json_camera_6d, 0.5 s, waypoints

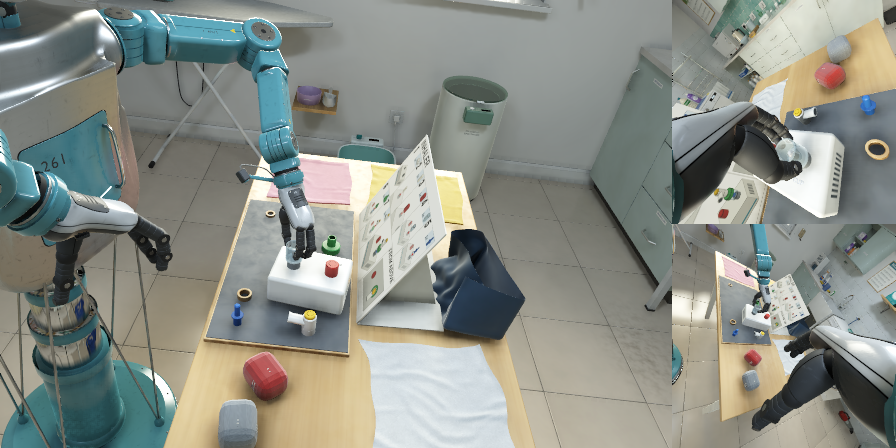R -272 62 657, -10 80 59, 74 -34 58, 96, tips 15 -12 123, 21 106 124, 4 106 125. L -89 52 1168, -11 80 59, -59 -53 61, 30, tips 15 -23 124, 24 -67 125, 6 -68 125. Camera 871, 10 -80 -59
{"right": {"position": [-0.272, 0.062, 0.657], "rotation": [-0.667, -0.493, 0.559, 0.739, -0.336, 0.584], "gripper": 0.096, "thumb": [0.015, -0.012, 0.123], "index": [0.021, 0.106, 0.124], "middle": [0.004, 0.106, 0.125]}, "left": {"position": [-0.089, 0.052, 1.168], "rotation": [-0.799, 0.284, -0.530, -0.592, -0.529, 0.609], "gripper": 0.030, "thumb": [0.015, -0.023, 0.124], "index": [0.024, -0.067, 0.125], "middle": [0.006, -0.068, 0.125]}}

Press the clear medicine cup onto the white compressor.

{"right": {"position": [-0.272, 0.063, 0.657], "rotation": [-0.667, -0.493, 0.559, 0.739, -0.336, 0.584], "gripper": 0.096, "thumb": [0.015, -0.012, 0.123], "index": [0.021, 0.106, 0.124], "middle": [0.004, 0.106, 0.125]}, "left": {"position": [-0.091, 0.062, 1.176], "rotation": [-0.799, 0.284, -0.530, -0.591, -0.530, 0.608], "gripper": 0.014, "thumb": [0.020, -0.054, 0.113], "index": [0.022, -0.051, 0.120], "middle": [0.006, -0.053, 0.119]}}
